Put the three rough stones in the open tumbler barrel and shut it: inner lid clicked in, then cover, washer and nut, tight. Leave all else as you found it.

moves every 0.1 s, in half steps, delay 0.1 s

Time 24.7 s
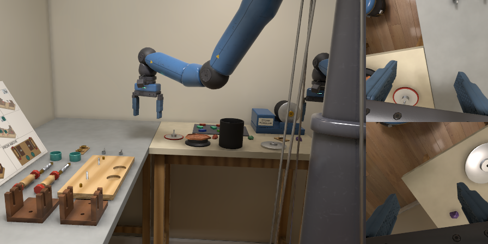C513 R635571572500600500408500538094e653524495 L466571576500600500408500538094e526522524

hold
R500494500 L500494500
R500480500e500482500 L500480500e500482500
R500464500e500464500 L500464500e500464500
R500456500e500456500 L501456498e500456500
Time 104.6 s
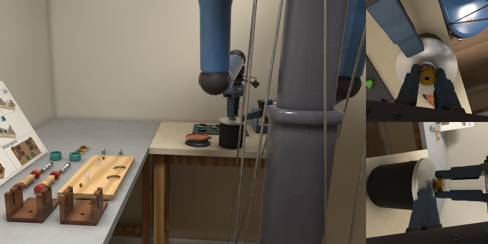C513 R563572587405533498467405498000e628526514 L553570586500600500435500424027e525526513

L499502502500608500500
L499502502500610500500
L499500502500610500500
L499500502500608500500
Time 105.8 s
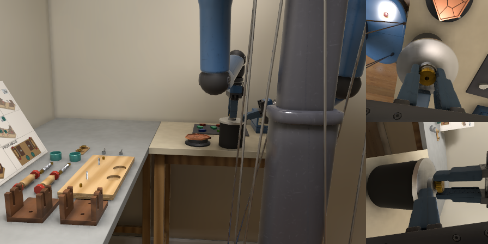C513 R563572587406533498467405499000e628526514 L553571586500600500507500600027e526526513

L501500503500608500500
L499500502500608500500
L499500502500608500500
L499500502500610500500
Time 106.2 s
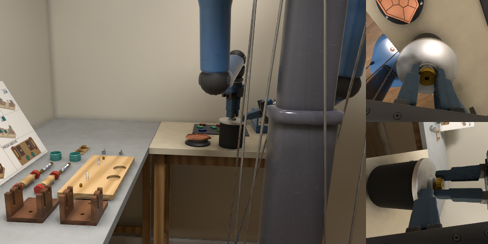C513 R563572587406533498467405499000e628526514 L553571586500600500579500562027e526526513

L499500502500610500500
L500500500500600500500
L500500500500562500500
L499500502500522500500
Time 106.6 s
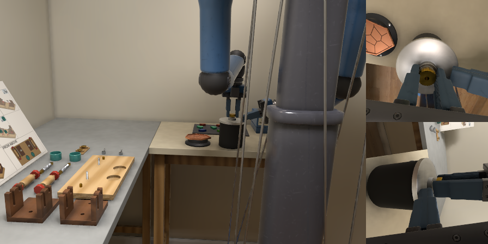C513 R563572587405533498467405499000e628526514 L553571586500600500600500490027e525526513

hold
hold
L499500502500500500510
L499500502500500500509
hold
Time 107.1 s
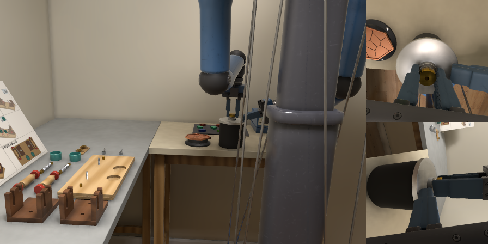C513 R563572587405533498467405498000e628526514 L553571586500600500599500486027e525526513

hold
L500500500500492500500
L502500501500454500500
L501502503500412500500
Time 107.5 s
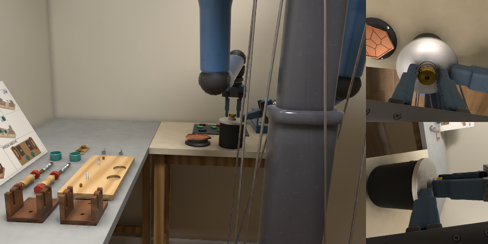C513 R563572587405533498467405498000e628526514 L553570586500600500600500493036e525526513

L499502502500396500500
L499500502500392500500
L499500502500392500500
L499500502500392500500
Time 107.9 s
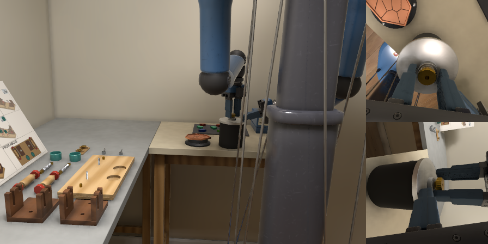C513 R563572587405533498467405498000e628526514 L553570586499600500575500567036e525526513

L499500502501392498500
L499500502501392498500
L499502502498392499500
L501502503498392499500
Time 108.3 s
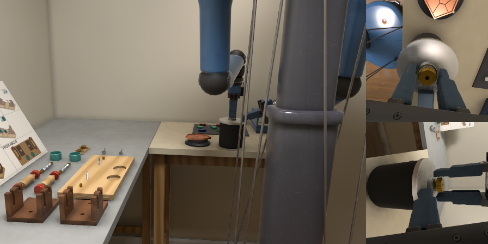C513 R563572587405533498467405498000e628526514 L553570586500600500501500600036e525526513

L501500503500392500500
L499500502500392500500
L499500502500392500500
L499500502500392500500
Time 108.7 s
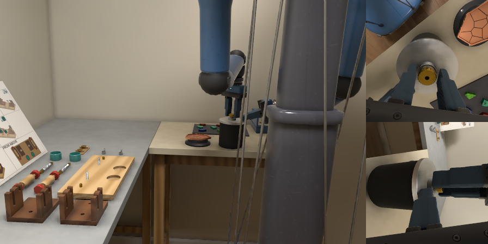C513 R563572587405533498467405498000e628526514 L553570586500600500427500568036e525526513

L499500502500392500500
L499502502500392500500
L501502503500392500500
L501500503500392500500
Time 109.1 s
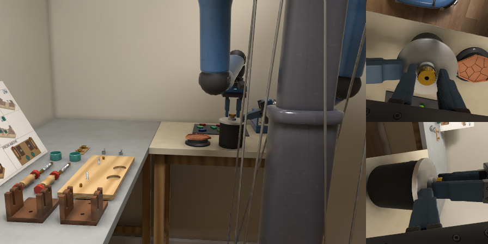C513 R563572587405533498467405498000e628526514 L553571586499600500400499492036e525526513

L499500502501392498500
L499500502501392498500
L499500502500392500500
L499500502500392500500
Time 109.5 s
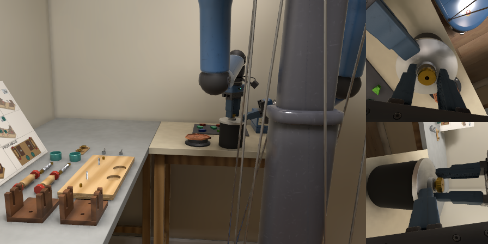C513 R563572587405533498467405498000e628526514 L553570586500600500439500421036e525526513

L499502502500394500500
L499502502500392500500
L499500502501392498500
L502500501501392498500
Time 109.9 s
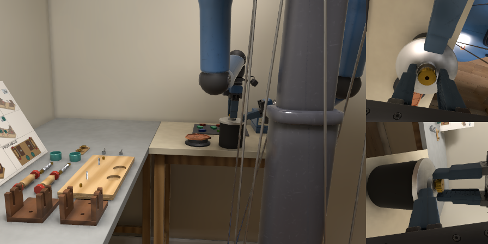C513 R563572587405533498467405498000e628526514 L553570586499600500517500402036e526526513

L502500501500392500500
L499502502500400500500
L499502502500438500500
L499500502
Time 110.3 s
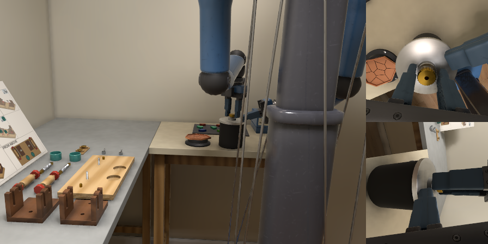C513 R563572587405533498467405498000e628526514 L553571586500600500580501440036e525526513

hold
L499500502500500500500
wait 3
L500502504498500499465
hold
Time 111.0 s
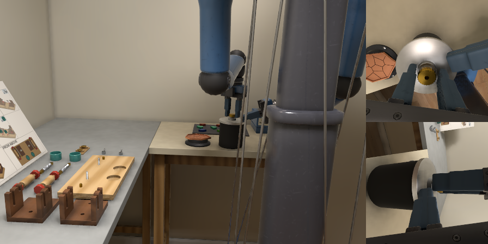C513 R563572587405533498467405498000e628526514 L553570586500600500582501443036e525526513

L499500502
hold
hold
hold
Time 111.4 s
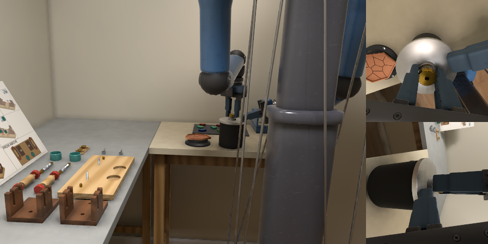C513 R563572587405533498467405498000e628526514 L553570587500600500582500443027e526525513

L499500502500508500500
L499500502500546500500
L499500502500586500500
L499500502500604500500
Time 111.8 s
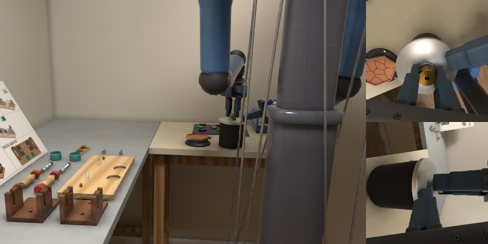C513 R563572587405533498467405498000e628526514 L553570587500600500573500431027e526526513

L499500502500608500500
L499500502500608500500
L499500502500608500500
L499500502500608500500
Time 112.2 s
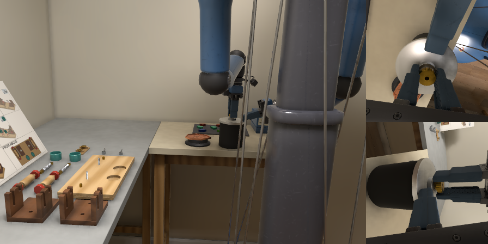C513 R563572587405533498467405498000e628526514 L553571586500600500500500400027e526526513

L498500504500608500500
L498500504500608500500
L498500504500610500500
L501500503500610500500
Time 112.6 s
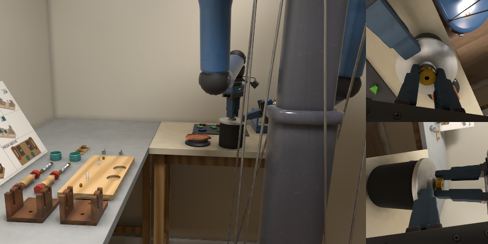C513 R563572587405533498467405498000e628526514 L553571586500600500426500432027e526526513

L501500503500608500500
L499500502500608500500
L499500502500608500500
L499500502500608500500
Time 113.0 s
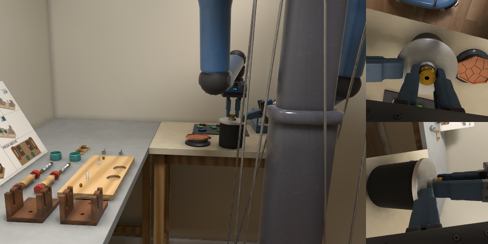C513 R563572587406533498467405498000e628526514 L553571586500600500400500509027e526526513

L499500502500610500500
R501514498 L499500502500610500500
L499500502500610500500
L499500502499610502500
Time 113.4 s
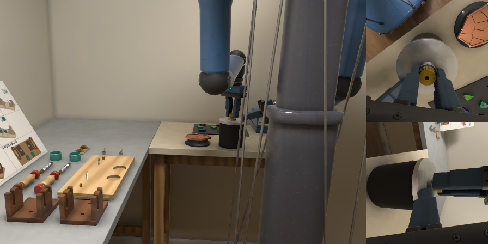C513 R563572587405533498467405499000e628526514 L553571586500600500439500579027e525526513

L501500503499610502500
L501500503500610500500
L499500502500610500500
L499500502500610500500
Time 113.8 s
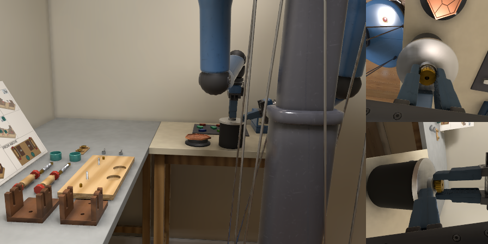C513 R563572587405532498468405499000e628526513 L553571586500600500517500598027e526526513

L501500503500612500500
L501500503500610500500
L499500502500608500500
L499500502500610500500
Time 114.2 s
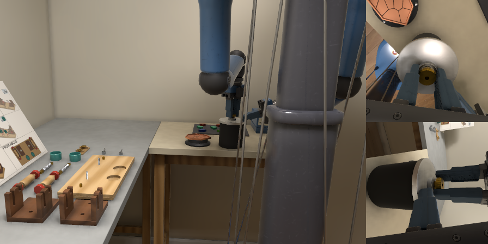C513 R563572587405532498468405499000e628526513 L553571586500600500584500554028e526526513

L499500502500602500500
L499500502500564500500
L499500502500524500500
hold
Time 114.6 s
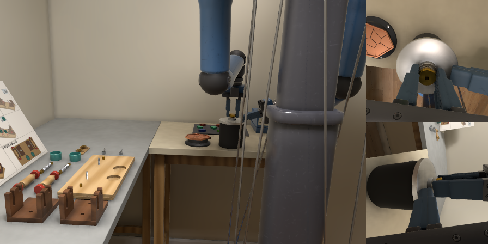C513 R563572587405532498468405499000e628526513 L553570587500600501599500488027e525526513

hold
L499500502498500499510
L499500502498500499508
hold
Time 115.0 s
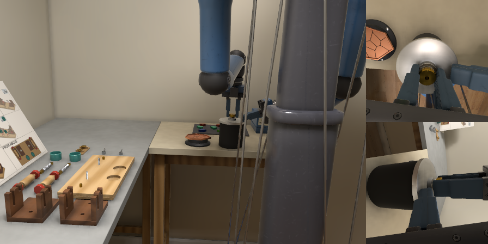C513 R563572587405532498468405499000e628526513 L553570587500600500599500486027e525526513

L501500503500500500500
L501502503500492500500
L499502502500454500500
L499500502500412500500
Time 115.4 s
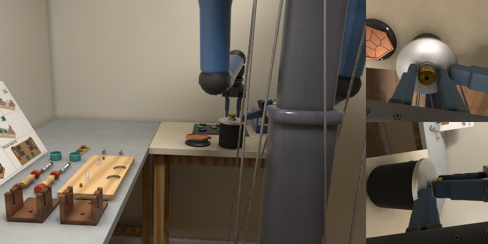C513 R563572587405532498468405499000e628526513 L553570587500600500599500488035e526525513

L501500503500394500500
L501500503500392500500
L499500502500392500500
L499500502500392500500
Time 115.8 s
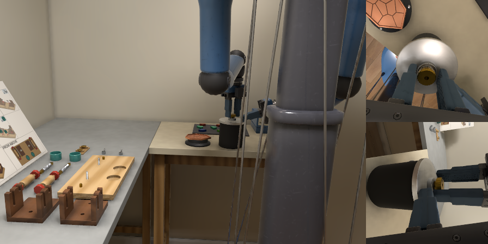C513 R563572587405532498468405499000e628526513 L553570587500600500581500559035e526526513

L499502502500392500500
L499502502500392500500
L500500500498392499500
L502500501498392499500
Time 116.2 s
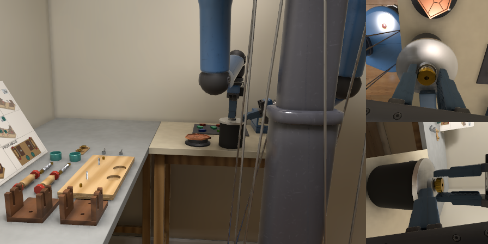C513 R563572587405532498468405498000e628526514 L553571587500600501511500599035e525526513

L501500503500392500500
L499502502500392500500
L499502502500392500500
L499500502500392500500
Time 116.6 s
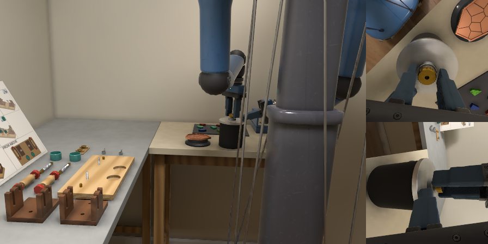C513 R563572587405532498468405498000e628526514 L553570586500600500434500575035e526526513

L501500503500390500500
L501500503500390500500
L499500502500392500500
L499500502500392500500
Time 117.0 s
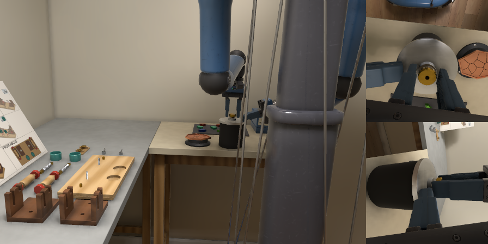C513 R563572587405532498468405498000e628526514 L553570587500600500400500501035e526525513

L499502502500392500500
L499502502501392498500
L499500502501392498500
L501500503500392500500
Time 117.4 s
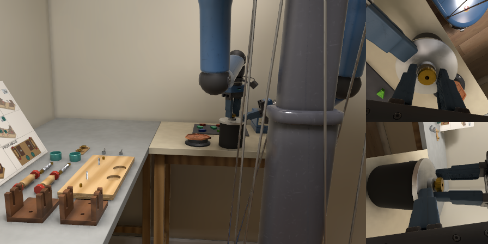C513 R563572587405532498468405498000e628526514 L553571586500600500432500427035e525526513

L501500503500392500500
L499500502500392500500
L499500502500392500500
L501502503500390500500
